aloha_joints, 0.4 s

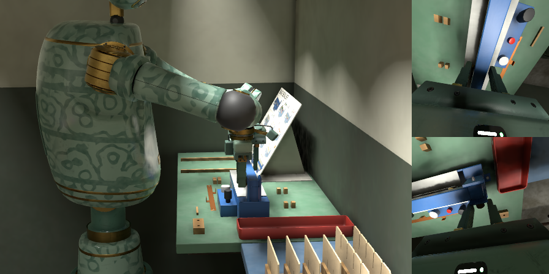R joints 78 24 -95 109 -139 102 -124, 375 -58 938, -1 -1 -100, -1 -100 1, 30. L joints 58 31 -70 107 103 -122 20, 411 121 932, 0 0 -100, -100 1 0, 40. Torso joints 391. Base. Camera 209 -1718 1425, 4 98 -21, 100 -5 -1
[1.018, 0.540, -1.215, 1.875, 1.792, -2.135, 0.356, 0.36, 1.367, 0.413, -1.658, 1.901, -2.427, 1.778, -2.171, 0.27, 0.391, 0.000, 0.000, 0.000]

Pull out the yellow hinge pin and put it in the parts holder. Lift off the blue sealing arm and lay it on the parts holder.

[1.008, 0.539, -1.212, 1.875, 1.778, -2.128, 0.350, 0.36, 1.363, 0.414, -1.660, 1.901, -2.432, 1.773, -2.168, 0.27, 0.391, 0.000, 0.000, 0.000]
